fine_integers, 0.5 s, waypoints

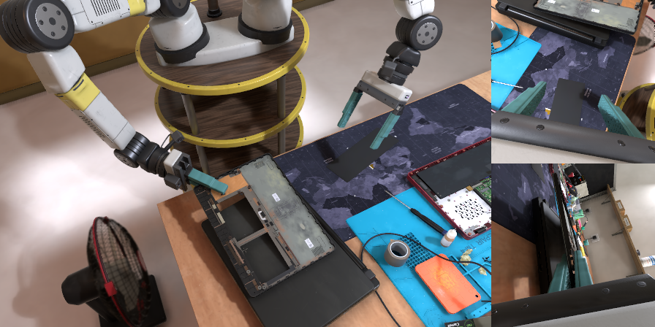R 587 -112 81, 63 77 -14, 16 5 99, 8. L 536 253 117, 24 -49 -83, -90 -44 0, 93. Camera 1109 -110 781, -64 8 -76, 22 97 -8
58688,-11247,8143,7989,19611,17560,802,53605,25285,11676,23321,-14551,7011,9296

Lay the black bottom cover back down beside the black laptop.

58689,-11242,7343,7979,19569,17587,4795,53496,25723,12876,23272,-14573,7083,9296
